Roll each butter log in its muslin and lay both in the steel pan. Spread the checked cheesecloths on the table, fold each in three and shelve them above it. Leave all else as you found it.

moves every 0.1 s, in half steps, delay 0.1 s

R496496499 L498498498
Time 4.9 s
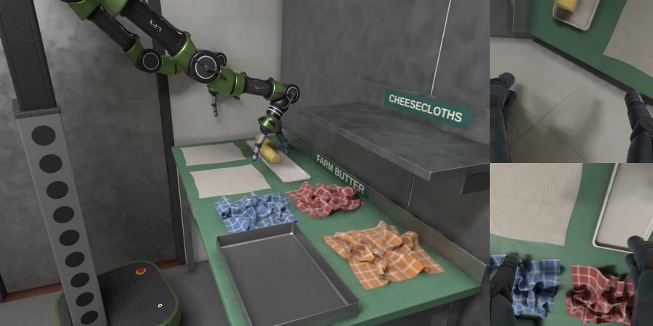C523 R523615550500600500583500555126t500425646i512574647m488574647e463530525 L475597678540588526427548452126t500575645i512426647m488426647e393534624

L497492497502502498500
R498496498 L494482491501506494500
L492480490503508493500
hold
R496498499
hold
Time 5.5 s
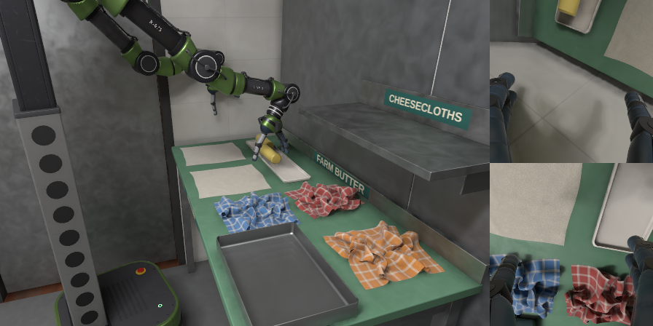C523 R523615550500600500583500555126t500425646i512574647m488574647e463529525 L474594677543586526427551455126t500575645i512426647m488426647e390537622

hold
hold
hold
hold
hold
L495496497
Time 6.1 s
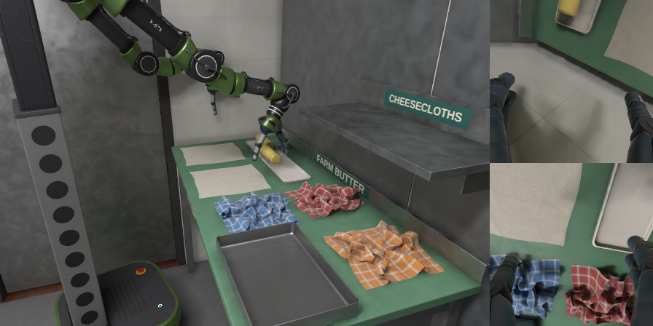C523 R523615550500600500583500555126t500425646i512574647m488574647e464529525 L474594677544586526427551455126t500575645i512426647m488426647e390537622

hold
hold
hold
R504496501505500493500 L498490498499504496500
R512494506510502488500 L499484496500508492500
R521492510516502478500 L500472492499512486500
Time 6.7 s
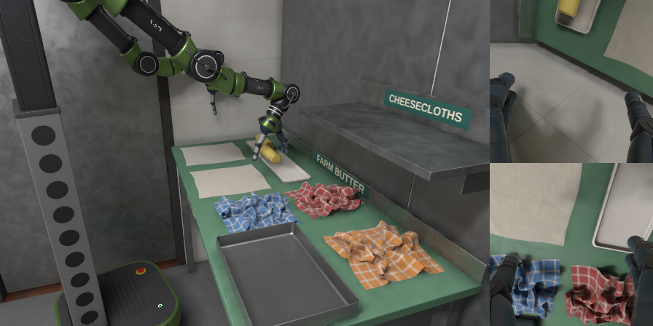C523 R524615550501600500583499555126t500425646i512574647m488574647e463530525 L474594677544586526426551455126t500575645i512426647m488426647e390537622

R525486513520502471500 L501464487500516484500
R525478513523502466500 L501456485502518481500
R521468512525502466500 L498454484502520481500
R514458509525502466500 L496452480501522479500
R507450505523502466500 L494452481503522479500
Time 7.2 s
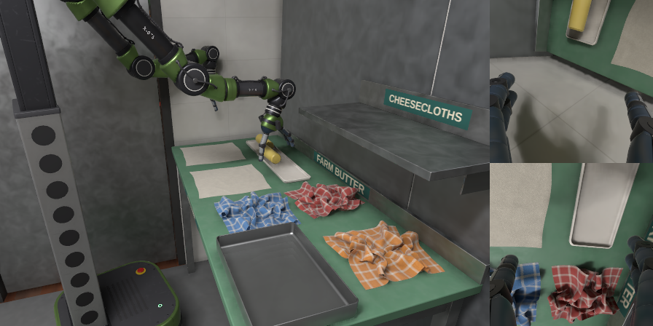C523 R529612553520597514582475552126t500425646i512574647m488574647e454540520 L475587674556580520428560464126t500575645i512426647m488426647e385541620

R500440502523500464500 L491450479503522479500
R494432499523500464500 L491448477506522480500
R485424497523500464500 L486446474506522480500
R478416495523500464500 L486444472506522480500
R471410490523500464500 L481446471506522482500
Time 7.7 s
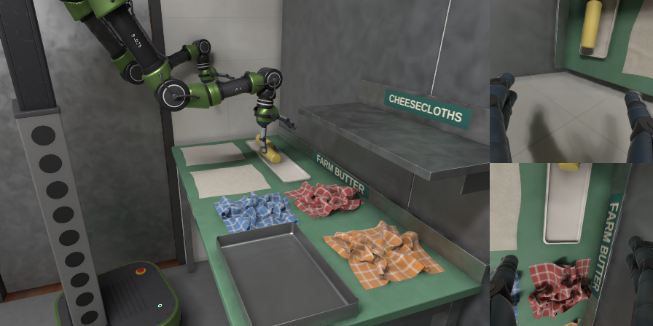C523 R530599554544585530572447545126t500425646i512574647m488574647e438550512 L474576670570570512433571477126t500575645i512426647m488426647e379546617

R464404487523500466500 L481446471506522482500
R460402484521500467500 L479448472508520482500
R455400483519498467500 L479450472509520484500
R451402482518498469500 L477452470509520484500
R449404483516498472500 L477456472507518486500
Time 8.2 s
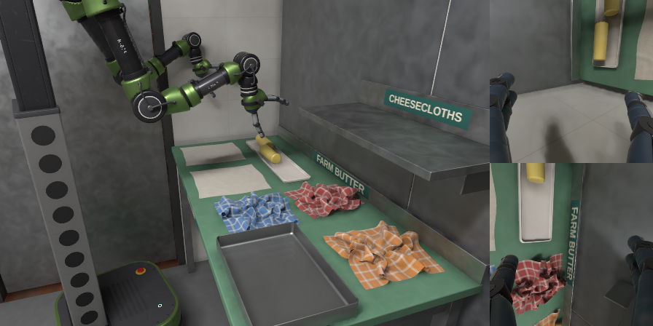C523 R524578552563565542555424535126t500425646i512574647m488574647e422556505 L471564664580560504441580491126t500575645i512426647m488426647e373550614

R456420485513500477500 L480464476506514488500
R465438489510500481500 L485472481504512491500
R478464493 L489484488
L495492495
hold
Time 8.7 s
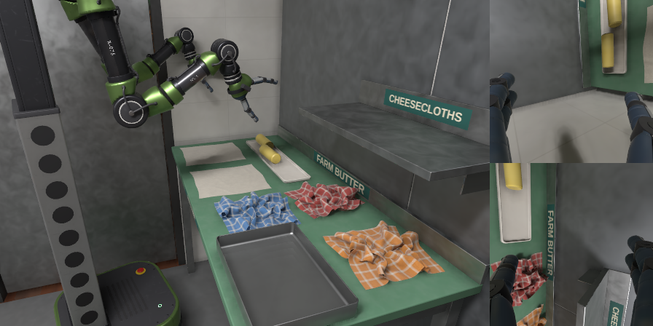C523 R515562549572550547542414528126t500425646i512574647m488574647e410558500 L467557659585553498447585501126t500575645i512426647m488426647e369551612

hold
hold
R498498498
hold
hold
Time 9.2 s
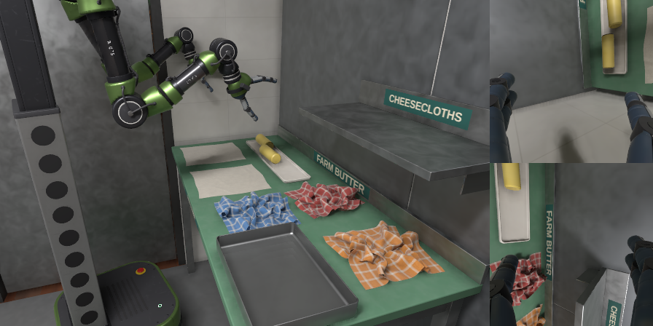C523 R515562549572550548542413528126t500425646i512574647m488574647e410558500 L467557659585553497447585501126t500575645i512426647m488426647e369551612

R496496499
hold
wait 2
B500501499
B501506490
B503515473
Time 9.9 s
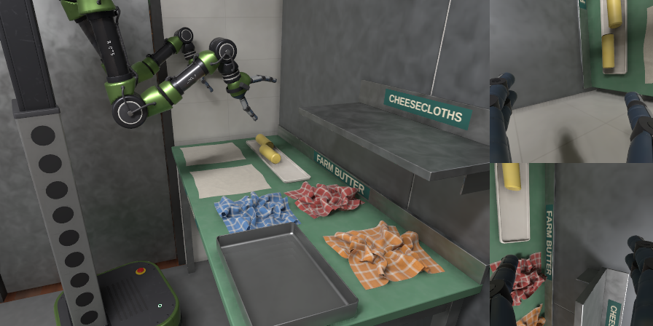C523 R515561549572550548542413527126t500425646i512574647m488574647e410559500 L467557659585553497447585501126t500575645i512426647m488426647e369551612

B506525455
B508532442
B509535437
B508534439
B507529449
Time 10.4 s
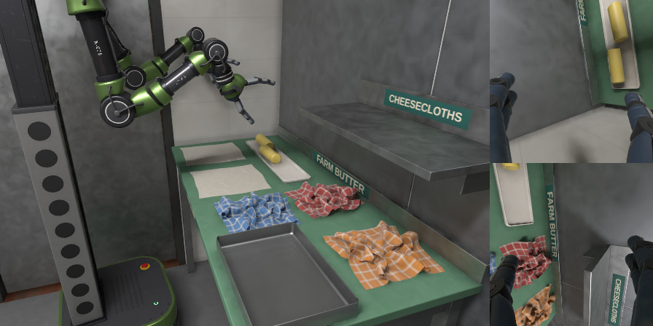C523 R511561535579550535546413520126t500425646i512574647m488574647e400558504 L482557651583553484448585509126t500575645i512426647m488426647e378551621

L499496494502500500500 B505520464
R500500490 B502509482
R500500490502500500500
R498500490
hold
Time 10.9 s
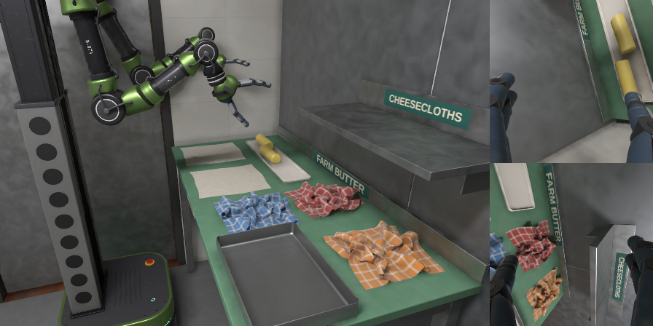C523 R508561526583550526547413515126t500425646i512574647m488574647e393559508 L492557645581553475449585515126t500575645i512426647m488426647e384552626

hold
hold
hold
hold
hold
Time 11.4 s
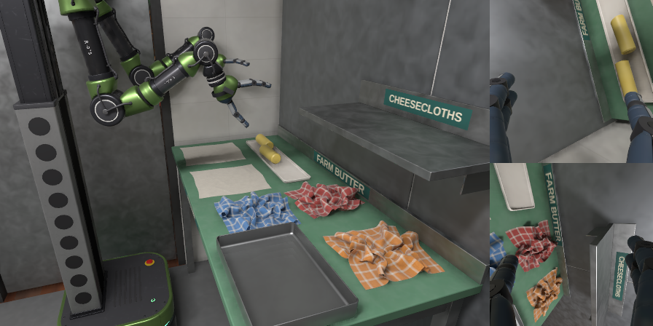C523 R508561526583550526547413515126t500425646i512574647m488574647e393559508 L491557645581553475449585516126t500575645i512426647m488426647e384552626

L497498497
hold
hold
hold
R487512495498500502500
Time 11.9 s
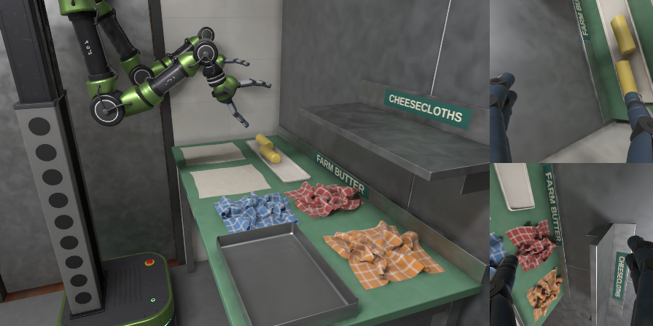C523 R508561526583550526547413515126t500425646i512574647m488574647e393559508 L491557645581553475449585516126t500575645i512426647m488426647e384552626

R475528487497500507500
R454548478494502512500
R441562472493502514500
R429570469493502516500
R426572470494500518500
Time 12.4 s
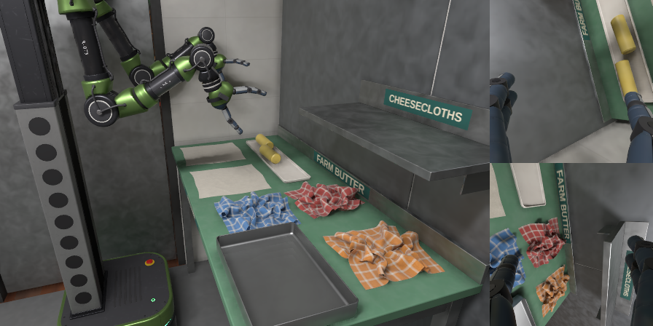C523 R502569523580555524552416517126t500425646i512574647m488574647e387559507 L492557645581553475449585516126t500575645i512426647m488426647e384552626

R422572470492500518500
R420570471492500518500
R416568472492500518500
R414564474494500520500
R410562475494500520500
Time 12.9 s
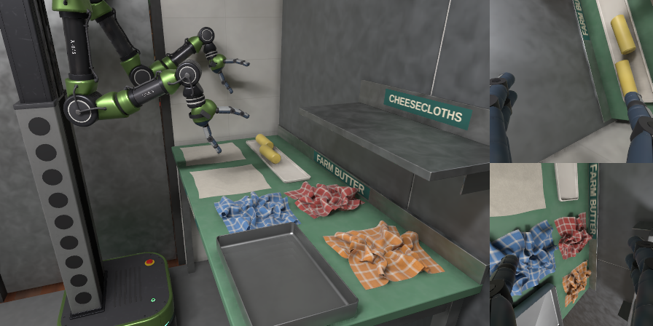C523 R485584516572566521562425521126t500425646i512574647m488574647e373558507 L491557645581553475449585516126t500575645i512426647m488426647e384552626

R410560475494502520500
R407556478494500520500
R414550482494500518500
R440532487
R470516492
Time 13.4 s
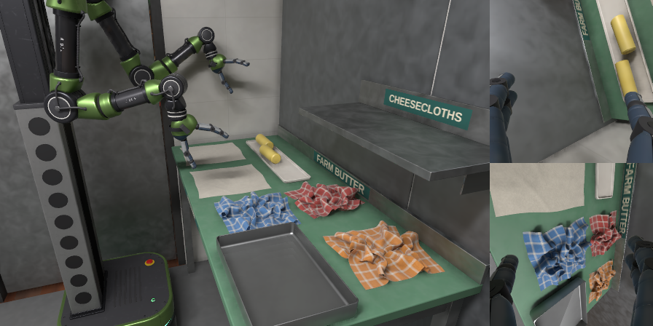C523 R466597512562576518572435524126t500425646i512574647m488574647e359556508 L491557645581553475449585516126t500575645i512426647m488426647e384551626

hold
R498500500500500502500
hold
hold
hold
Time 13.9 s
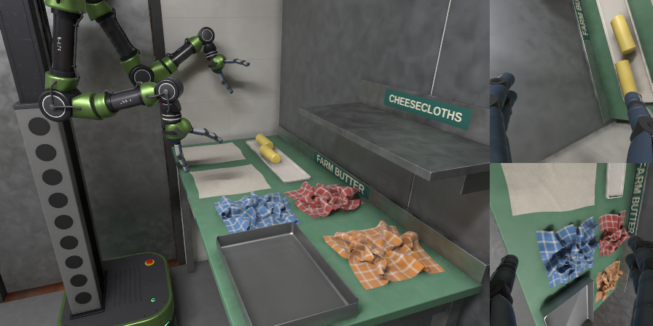C523 R462599511560578517574437524126t500425646i512574647m488574647e356555508 L492557645581553475449585516126t500575645i512426647m488426647e384551626

R493504497498494500500
R491512498495488503500
R485522495490480508500
R481530496488472511500
R476534495487468513500
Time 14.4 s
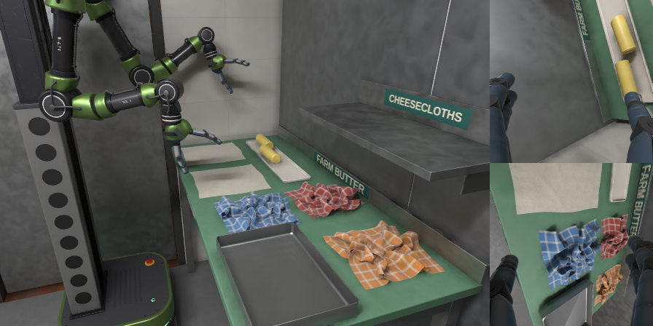C523 R461601511557580519574440530126t500425646i512574647m488574647e356555508 L491557645581553475449585516126t500575645i512426647m488426647e384551626

R474534494487466513500
R472534494485466516500
R470532492485468516500
R467532491487468517500
R467532491487468517500
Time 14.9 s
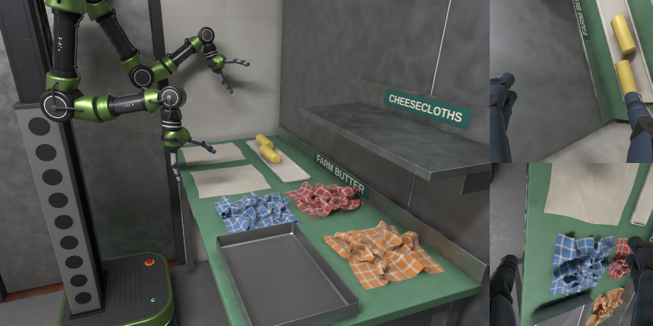C523 R456609510543587523569452554126t500425646i512574647m488574647e357555507 L491557645581553475449585516126t500575645i512426647m488426647e384551626

R467530489489468517500
R467530489490468519500
R464528487490468519500
R464526487488468521500
R469520489489474517500
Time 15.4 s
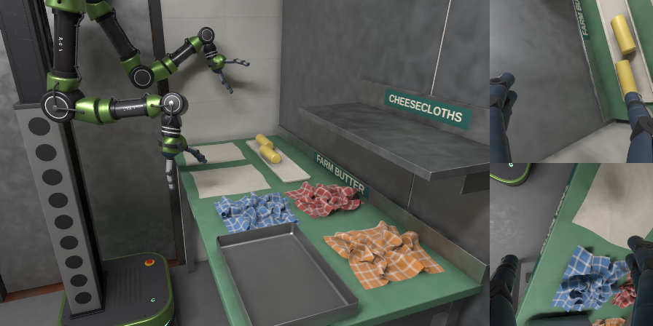C523 R449616507526594524559465572126t500425646i512574647m488574647e358555507 L491557645581553475449585516126t500575645i512426647m488426647e384551626

R475516491493480514500
R484508493
R491504496499494504500
hold
hold
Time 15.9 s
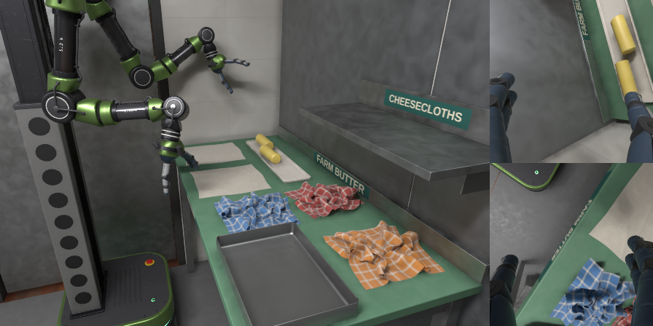C523 R444619506514597522551474582126t500425646i512574647m488574647e359556507 L491557645581553475449585516126t500575645i512426647m488426647e384551626

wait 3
R500500500
hold
hold
R498500500
hold
hold
B503500500
B512498500
B524496500
